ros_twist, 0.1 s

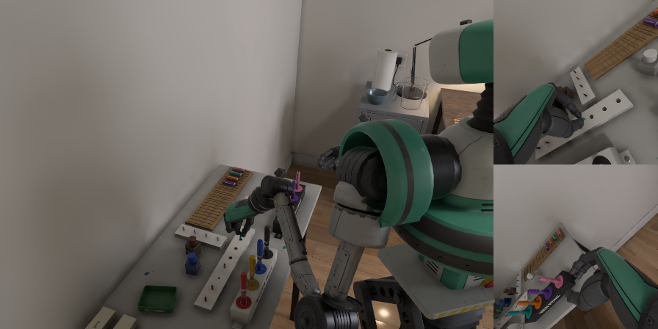R 584 25 104, -45 84 -30, 86 32 -40, 27, tips 15 26 124, 24 68 125, 6 67 125, -10 40 66, -22 39 60. L 330 396 90, 0 0 -100, -57 -82 0, 0, tips 15 -38 124, 16 -54 126, 7 -44 70, -10 -40 62, -21 -40 56. Base. Camera -469 573 840, 82 -20 -54, -24 -97 0

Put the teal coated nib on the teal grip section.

right_twist: {linear: {x: 0.000, y: 0.000, z: 0.000}, angular: {x: 0.00, y: 0.00, z: 0.00}}
right_gripper: {position: 0.027}
right_thumb: {thumb_x: 0.000, thumb_y: 0.000, thumb_z: 0.000}
right_index: {index_x: 0.000, index_y: 0.000, index_z: 0.000}
right_middle: {middle_x: 0.000, middle_y: 0.000, middle_z: 0.000}
right_ring: {ring_x: 0.000, ring_y: 0.000, ring_z: 0.000}
right_little: {little_x: 0.000, little_y: 0.000, little_z: 0.000}
left_twist: {linear: {x: 0.136, y: -0.197, z: 0.101}, angular: {x: 0.03, y: 0.00, z: 0.01}}
left_gripper: {position: 0.000}
left_thumb: {thumb_x: 0.000, thumb_y: 0.000, thumb_z: 0.000}
left_index: {index_x: 0.000, index_y: 0.000, index_z: 0.000}
left_middle: {middle_x: 0.000, middle_y: 0.000, middle_z: 0.000}
left_ring: {ring_x: 0.000, ring_y: 0.000, ring_z: 0.000}
left_little: {little_x: 0.000, little_y: 0.000, little_z: 0.000}
cmd_vel: {linear: {x: 0.000, y: 0.000}, angular: {z: 0.00}}
